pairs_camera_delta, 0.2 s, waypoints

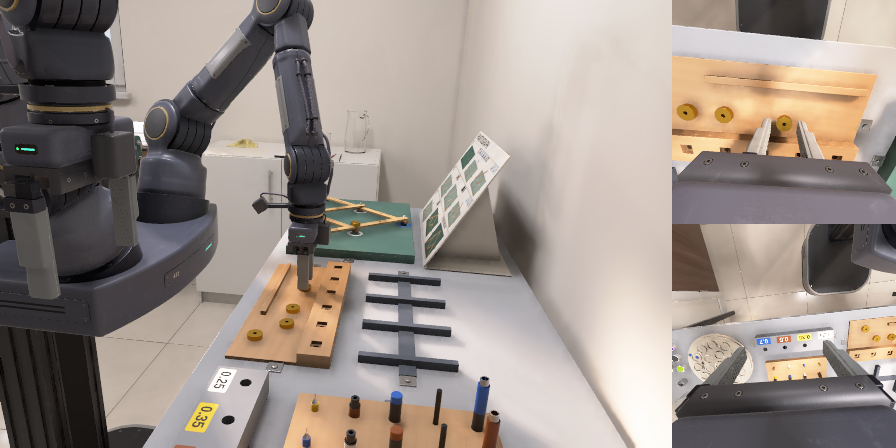R -225 29 444, -4 95 31, 14 -31 94, 110. L -60 105 942, -4 95 31, 12 -31 95, 37. Base. Camera 430, 4 -95 -31

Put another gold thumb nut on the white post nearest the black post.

R: position x=+0 y=+0 z=+0 | L: position x=-1 y=+10 z=+3 rotation rx=+0.0 ry=+0.1 rz=-0.3 | base forward=+0 left=+0 turn_left=+0.0
